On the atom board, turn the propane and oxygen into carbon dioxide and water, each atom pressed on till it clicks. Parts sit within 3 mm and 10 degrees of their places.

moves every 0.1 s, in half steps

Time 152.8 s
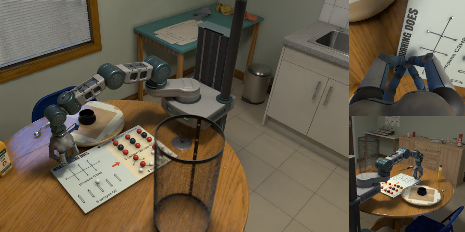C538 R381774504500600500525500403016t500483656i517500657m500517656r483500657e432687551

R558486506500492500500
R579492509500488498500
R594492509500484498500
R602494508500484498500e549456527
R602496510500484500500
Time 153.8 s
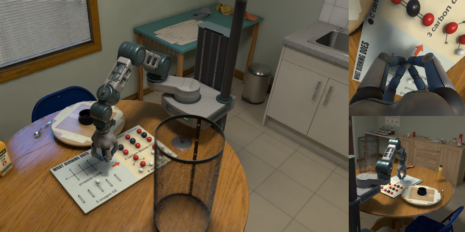C538 R429772509500600500549500413016t500483656i517500657m500517656r483500657e456664561

R600504510502484498500
R600506510502484498500
R598508510500484498500
R578506507500488500500
R554504506500492500500
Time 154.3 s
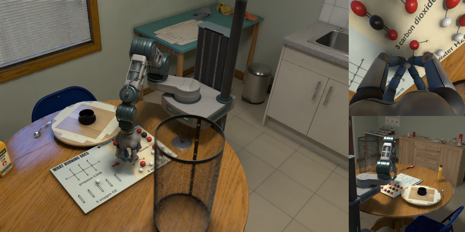C538 R455773511500600500560500420016t500483656i517500657m500517656r483500657e468659562

R528502502e515502508
R510500501500498498500
hold
hold
hold
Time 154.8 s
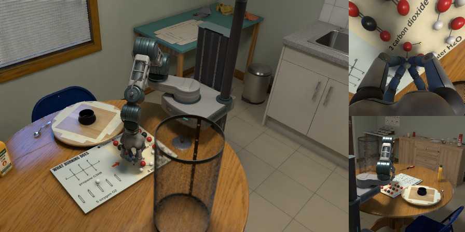C538 R458773511500600500562500422016t500483656i517500657m500517656r483500657e469659563

hold
R500518500t500518490i470500481m500471481r530500481
R500534500t500530479i455500461m500456462r545500461
R500534500t500535473i450500450m500451451r550500450
R500524500
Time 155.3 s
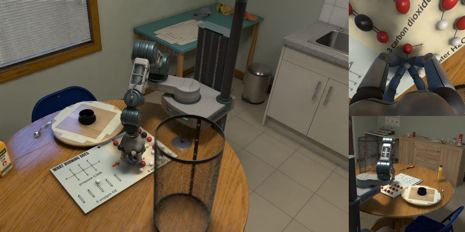C538 R458779511501600500562500422014t500484655i516500656m500516656r484500656e469662560

R500520502m500451451
R500522502
R500522500
R500522500
R500524500
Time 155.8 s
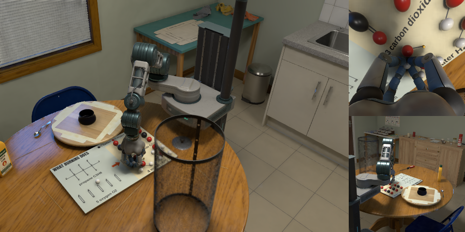C538 R458782511500600500562500422013t500484655i516500656m500516656r484500656e468664558

R500522500
R500510500
R500500500
R500496500
hold
